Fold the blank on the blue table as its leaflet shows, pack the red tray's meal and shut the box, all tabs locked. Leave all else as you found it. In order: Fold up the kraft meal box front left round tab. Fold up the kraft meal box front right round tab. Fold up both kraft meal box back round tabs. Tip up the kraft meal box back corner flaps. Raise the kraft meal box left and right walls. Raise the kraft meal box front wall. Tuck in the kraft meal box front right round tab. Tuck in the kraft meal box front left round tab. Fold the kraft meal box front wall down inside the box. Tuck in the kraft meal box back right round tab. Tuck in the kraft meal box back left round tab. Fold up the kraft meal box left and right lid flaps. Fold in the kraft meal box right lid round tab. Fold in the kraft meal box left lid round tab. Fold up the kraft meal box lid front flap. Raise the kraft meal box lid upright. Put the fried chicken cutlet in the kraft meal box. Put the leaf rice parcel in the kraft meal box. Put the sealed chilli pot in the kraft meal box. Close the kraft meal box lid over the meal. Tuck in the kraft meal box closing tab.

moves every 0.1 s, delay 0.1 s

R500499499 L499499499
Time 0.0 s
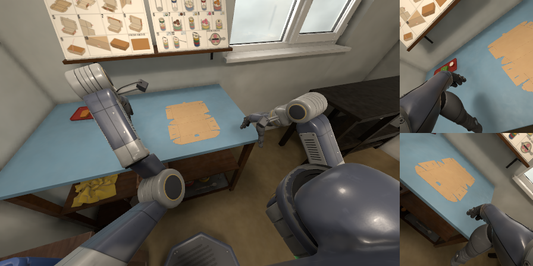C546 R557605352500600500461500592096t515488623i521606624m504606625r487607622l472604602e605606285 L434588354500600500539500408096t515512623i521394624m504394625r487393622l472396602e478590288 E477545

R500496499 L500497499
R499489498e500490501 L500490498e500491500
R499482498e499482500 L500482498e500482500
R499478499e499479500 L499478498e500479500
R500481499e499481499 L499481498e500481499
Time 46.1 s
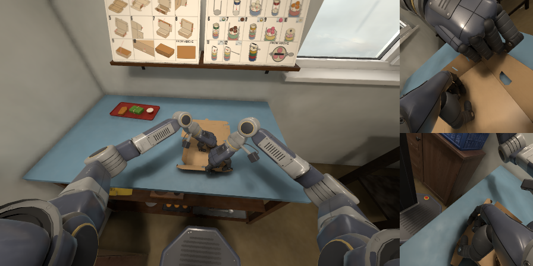C548 R523638319508599486402506482015t517527606i517569608m507543574r490540566l479539559e599607287 L513647352502600500400502507009t517470606i518435607m506457575r490460566l479461560e426601309 E504548

R506508489505508503500i501492497m500500497r500500497
R509510490506508503500t501509497i501492497m500500497r500500497l501500497
R512512491506508503500t500505499i500495499m500500497r500500497 Lt500502502i499498502
R513513492505508502500t499494503i499505504m500499503r500501503l500500502
R513512493505507502500m500500505l500500502
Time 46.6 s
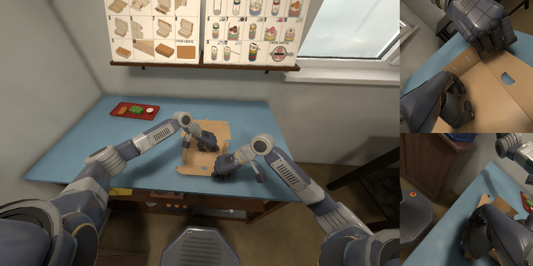C548 R528644315501600496400501498000t518538603i519557604m507543569r491540561l480539555e602616269 L513647351502600500400502507009t517470606i518435607m506457575r490460566l479461560e426601309 E504548

R508507495503504501500i499507503l500500502
R502502498501501500500t500497501l500500502
hold
hold
R500500505
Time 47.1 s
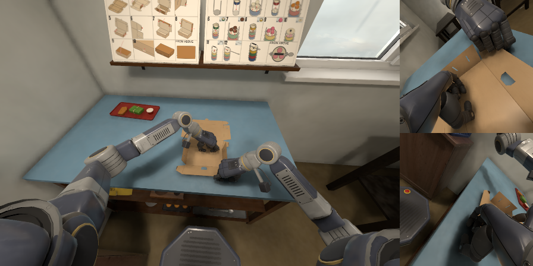C548 R531647313500600500400500503010t517530606i518565608m507543574r490541566l479539559e602620259 L513647352502600500400502507009t517470606i518436608m506457575r490460566l479461560e426601309 E504548

R500500511
R500495511503500502500
R501490510507501504500i499500500e503498498
R502489509508502506500e502501491
R502489508509501507500m499500501
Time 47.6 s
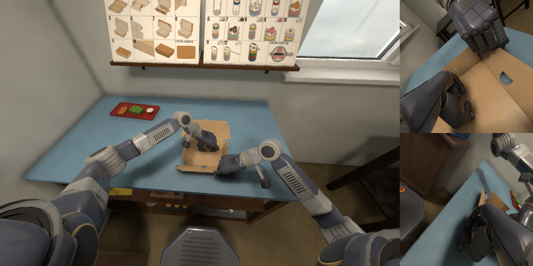C548 R531644318496600506400495503010t517530606i518564608m507543574r490541566l479539559e603619261 L513647352502600500400502507009t517470606i518435608m506457575r490460566l479461560e426601310 E504548

R502489508509502507500
R501489507509502507500 Lt501503501
R501491507509502507500i499500500
R501492508509501507500i499500500
R500494507505494504500
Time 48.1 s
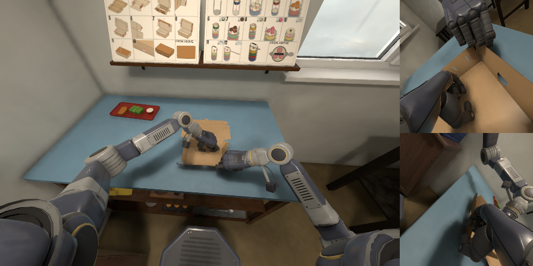C548 R531638323483596523402482503010t517530606i517565608m506543575r490541566l479539559e601622253 L513647352502600500400502507010t517471606i518436607m506457575r490460566l479461560e426601309 E504548

R500495506501487501500 Lt501502502
R499497507500484500500
R499499507500483500500
R499499505500482500500
R499499504500482500500
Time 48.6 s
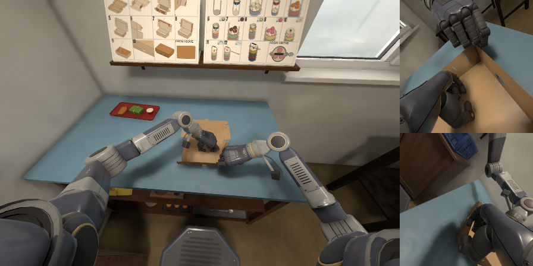C548 R530636327475595520405480477010t518529606i517565608m506543575r490541566l479539559e603618262 L513647352502600500400502507010t517471606i518436608m506457575r490460566l479461560e426601309 E504548

R498500503500483500500
R498500503500484500500 Lt501501502
R499500503500486500500e500487521 Li499497503
R499500502500487500500
R498500502500488500500
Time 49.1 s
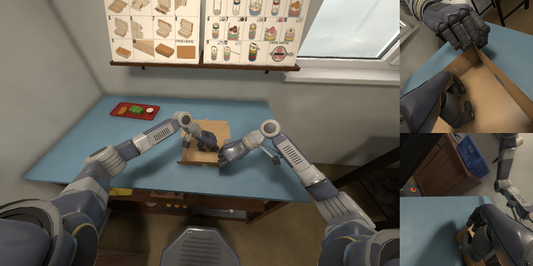C548 R530636328470595512416479449010t518529606i517565608m506543575r490541566l479539559e603611275 L513647352502600500400502507010t517471607i518436608m506457575r490460566l479461560e426601309 E504548

R498500502500490500500 L499505498i499497502
R499500502500492500500
R499500502500493500500
R499500501500496500500i500499500 Lt501502501
Rt498500500
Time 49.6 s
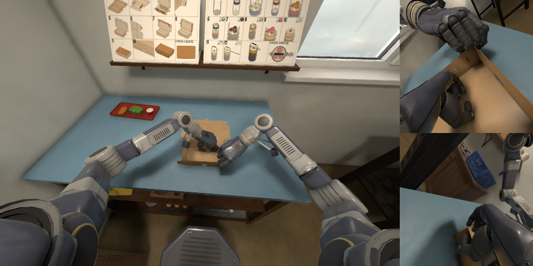C548 R529636329468594506427479435010t519529606i517565608m506543575r490541566l479539559e601607283 L513647352502600500400502507010t517471607i518436608m506457575r490460566l479461560e426601309 E504548

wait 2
R501499498
R503497496t497500500i500500499
R505491494500501499500 Lt501501501i499496502
R506484496499504499500t501500500 L499504498
R503477505498510498500e507490503 L497500498500502499500
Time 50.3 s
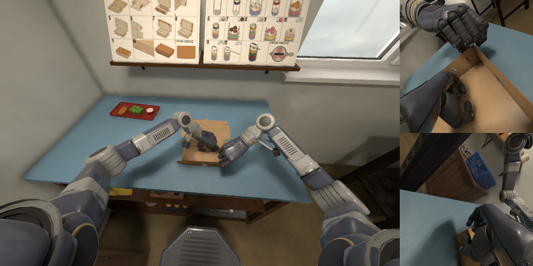C548 R531635328468595506426479436010t516529606i518565607m506543575r490541566l479539559e602607282 L513647351502600500400502507010t517471606i518436608m506457575r490460566l479461560e426601309 E504548

R500475516496515496500 L495494498501504498500
R498481527496517496500 L493485497501504497500t501501501
R496488536496518496500 L491477497501504497500t499500499i500501499e491492501
R495493540496518496500 L488471497501505497500t499499499i500503498
R495497541497517496500e490484521 L485467496501505497500i501503498
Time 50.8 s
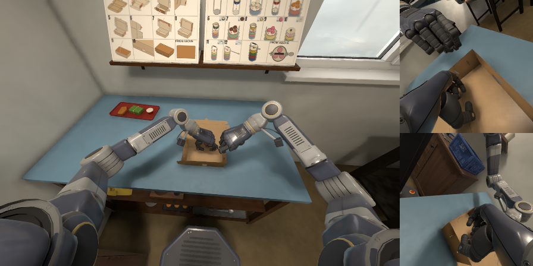C548 R531624339476597507411481459010t518529606i518565607m506543575r490541566l479539559e603600287 L510641350506600501401506513013t518472607i517432609m506457575r490460566l479461560e423600308 E504548

R494500541497517496500e489484520 L481468492501505497500
R493502541497518496500e486486520 L477473488501505497500
R493504541497518496500e484487520 L474482483501505497500
R492507540497518496500 L472490479501505497500
R491511539497518495500 L473496475500504498500
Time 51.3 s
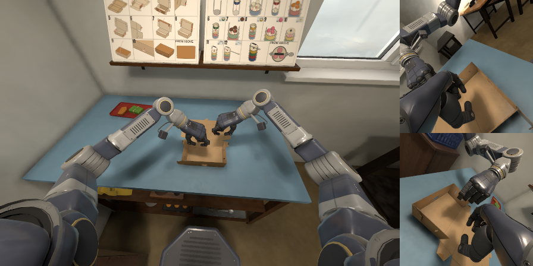C548 R528625362486599506401486493010t518529606i518565607m506543575r490541566l479539559e596592299 L500626345512599503403511523010t517471606i518435608m506457575r490460566l479461560e413597304 E504548

R491515537497518495500 L475500471500504498500
R493523531497518496500 L478503469501505497500e482512472
R495529525498517496500 L481506469501505497500
R497532514498514496500 L486512474500505498500
R499532505499511497500 L491518482500505498500
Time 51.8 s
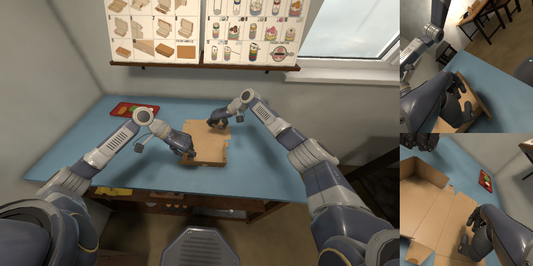C548 R524635381495600502404495527010t518529606i518565607m506543575r490541566l479539559e584589307 L487627330518598504406516531010t517471606i518435608m506457575r490460566l479461560e403604289 E504548

R501528501500506498500e497508498 L496519491501505497500
R501520499500502499500 L500517498501505497500
R501512498 L501512501501505498500
R500507498 L502507500501504498500
Ri500500501
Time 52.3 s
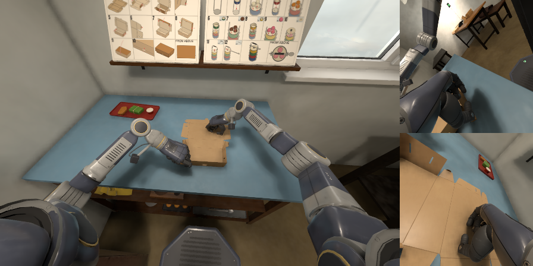C548 R524647383498600500407498537010t518529606i518565607m506543575r490541566l479539559e582593306 L484635326523597504411520540010t517471606i518435608m506457575r490460566l479461560e403610282 E504548

L500500500500501499500
hold
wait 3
Rt499500502 L500500500
Ri499501502
hold
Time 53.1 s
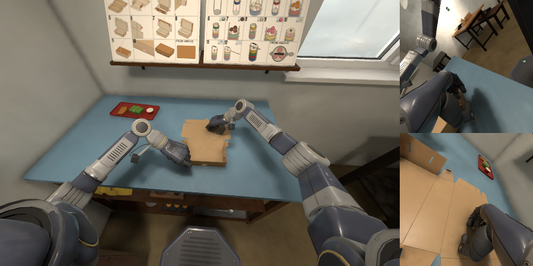C548 R524647384498600501407498537010t518529606i518564607m506543575r490541566l479539559e582593307 L485636326525597504412521542010t517471606i518435608m506457575r490460566l479461560e404611282 E504548

hold
Rt500499501 L501500504506500498500
L501500507511501495500e499503492
L501500508508505496500
L501500508503508499500
L502499507500510500500
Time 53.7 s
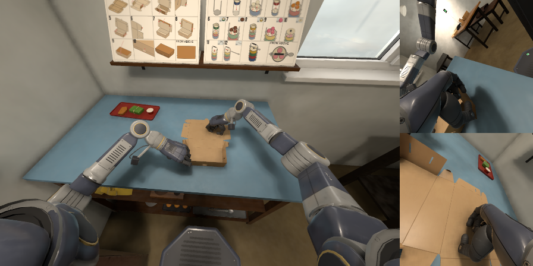C548 R524647384498600501407498537010t517529606i518564608m506543575r490541566l479539559e582593307 L485637329530595513414521547010t518471606i518435608m506457575r490460566l479461560e404612281 E504548

L502499504500511500500
L501499503500511500500
L501500502500511500500
Ri499502501 L502500502500510500500
Ri499502502 L502500502500509500500
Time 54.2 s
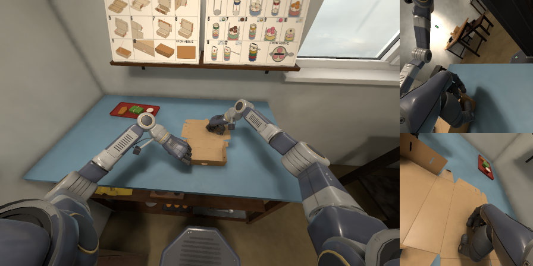C548 R524647384498600501407498537010t517529606i518564608m506543575r490541566l479539559e582593307 L486636332532595507426521564010t518471606i518435608m506457575r490460566l479461560e406608290 E504548

Ri499503502 L501500502500509500500
L501500502500509500500
hold
hold
hold
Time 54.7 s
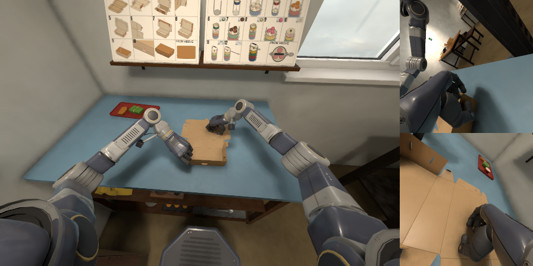C548 R524647383498600501407498537010t518529606i518564608m506543575r490541566l479539559e582593306 L486636333533594502436521574010t518471606i518435608m506457575r490460566l479461560e409605296 E504548

L499500496501493501500
Ri499503502 L498499493501485502500e487507480
L497499490501482503500t500501500e485507477
Rt500499502 L498499488501482505500t500499499i500503499m500500499r500500499l500500499
L504500484501482506500t500499500i500501500m500499500r499500500l500499500
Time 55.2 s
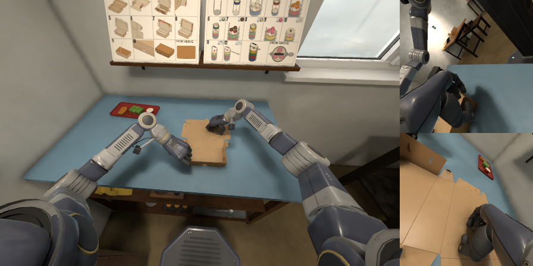C548 R524647384498600501407498537010t517529606i518564608m506543575r490541566l479539559e582593307 L485636330529595509423518562010t517471606i518435608m506457575r490460566l479461560e405607289 E504548

Ri499504502 L511500482501483506500t500499499i500502499m500500499l500500499
L522501485501483506500t500500501i500499501m500500501r500500501l500500501
L531501491501482506500
L534502497501483506500
L533502501501483506500
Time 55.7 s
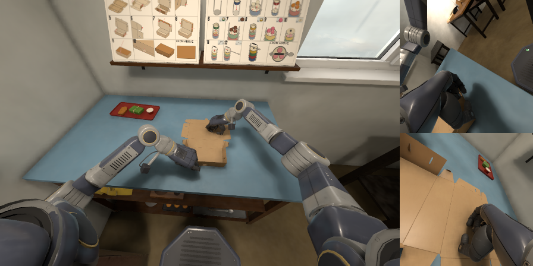C548 R524647384498600501407498537010t517530607i518565608m506543575r490541566l479539559e582593307 L494637324513598518406506532009t517470606i518436608m507457575r490460566l479461560e405611284 E504548

Rt500498501 L527502504501482505500
L520503507501483504500
L513503508501489503500
Ri499503502 L508502507m500500499e507496510
L503502508501498501500
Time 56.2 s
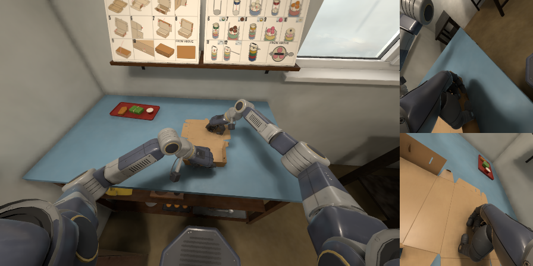C548 R524647384498600501407498537010t517530606i517565608m506543575r490541566l479539559e582593307 L506638326498598521400497504009t517470607i518436608m506457574r490460566l479461560e413611293 E504548

L500501510m500499500
L499495511
Ri499501502 L499489511499500500500m500499501
L499485513498501501500
Ri500500502 L500483515497501501500
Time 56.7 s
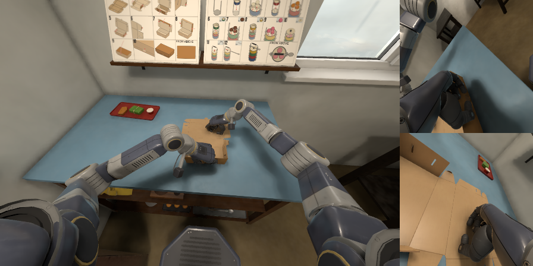C548 R524647384498600501407498537011t517529607i517566608m506543575r490541566l479539559e582593307 L508635330498598522400497504009t517470607i518436608m506457573r490460566l479461560e415608297 E504548

Rt501499501 L501482518495501501500m500499501
L500482520494501501500
Ri499500501 L501483522493500501500
L501485523492501501500
Ri499499501 L501487523491501501500m500500501
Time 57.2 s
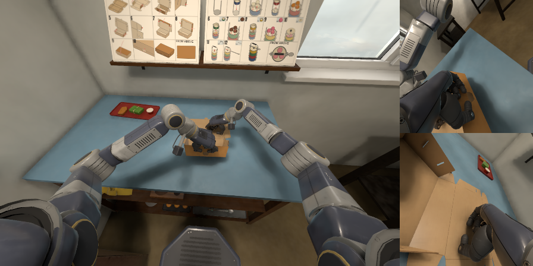C548 R524647384498600501407498537011t517529607i517566608m506543575r490541566l479539559e582593307 L508625339498599513400497506010t517470607i518435608m506456574r490460566l479461560e418600306 E504548

Rt501500500 L502489524490501501500e515480518
L502492523490501501500
Ri500499501 L501495522490501501500m500500499
Rt501500500 L501498519490501501500
L501500515491500501500t499501500
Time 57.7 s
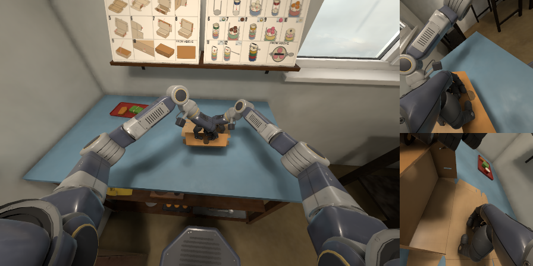C548 R524647384498600501407498537011t517529607i517565608m506543575r490541566l479539559e582593306 L509620351496600494400497509010t518470607i518436608m506456575r490460566l479461560e427591315 E504548

L501502512493500501500i499500500
Rt501501500 L501503509495501501500
Ri500498500 L500503504i499499500
hold
hold
